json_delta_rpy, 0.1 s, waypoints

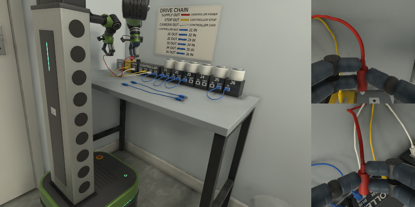R 329 15 959, 24 26 -93, 43 83 34, 5, tips 0 -11 126, 12 11 130, -12 12 130. L 336 282 941, 0 0 -100, 9 100 0, 5, tips 0 11 127, 12 -11 129, -12 -12 130. Base. Camera -510 -811 1062, 76 57 -32, 62 -78 8

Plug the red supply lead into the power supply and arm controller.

{"right": {"position": {"x": -2.9, "y": -2.0, "z": 1.0}, "grip": 0.00, "thumb": {"thumb_x": 0.0, "thumb_y": 10.1, "thumb_z": -6.7}, "index": {"index_x": 0.0, "index_y": -8.9, "index_z": -5.0}, "middle": {"middle_x": 0.0, "middle_y": -9.5, "middle_z": -4.9}}, "left": {"position": {"x": -2.9, "y": -1.9, "z": 1.7}, "rotation": {"roll": -0.3, "pitch": -0.2, "yaw": 0.7}, "grip": 0.00, "thumb": {"thumb_x": 0.0, "thumb_y": -9.6, "thumb_z": -5.9}, "index": {"index_x": 0.0, "index_y": 8.2, "index_z": -4.1}, "middle": {"middle_x": 0.0, "middle_y": 9.3, "middle_z": -4.5}}, "base": {"forward": 13.6, "left": 9.4, "turn_left": 0.1}}
